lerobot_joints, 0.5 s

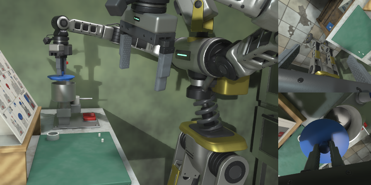R joints 109 50 -101 73 100 -97 55, 518 -345 262, 0 0 -100, -54 -84 0, 22. L joints 146 72 -124 93 -58 104 -137, 380 375 351, 0 -26 -97, 34 -91 24, 110. Torso joints 474. Base. Camera 544 894 416, -29 -94 -19, -96 29 4
{"right_j1.pos": 109.0, "right_j2.pos": 49.7, "right_j3.pos": -100.9, "right_j4.pos": 73.0, "right_j5.pos": 100.4, "right_j6.pos": -97.3, "right_j7.pos": 55.2, "right_grip.pos": 20, "left_j1.pos": 146.5, "left_j2.pos": 71.7, "left_j3.pos": -124.3, "left_j4.pos": 93.3, "left_j5.pos": -58.3, "left_j6.pos": 103.8, "left_j7.pos": -136.5, "left_grip.pos": 100, "t1.pos": 474.4, "forward.pos": 0.0, "left.pos": 0.0, "turn_left.pos": 0.0}

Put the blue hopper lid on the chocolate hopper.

{"right_j1.pos": 108.5, "right_j2.pos": 54.4, "right_j3.pos": -102.2, "right_j4.pos": 68.7, "right_j5.pos": 98.5, "right_j6.pos": -96.8, "right_j7.pos": 46.2, "right_grip.pos": 8, "left_j1.pos": 146.5, "left_j2.pos": 71.8, "left_j3.pos": -124.3, "left_j4.pos": 93.4, "left_j5.pos": -58.3, "left_j6.pos": 103.8, "left_j7.pos": -136.5, "left_grip.pos": 100, "t1.pos": 474.9, "forward.pos": 0.0, "left.pos": 0.0, "turn_left.pos": 0.0}
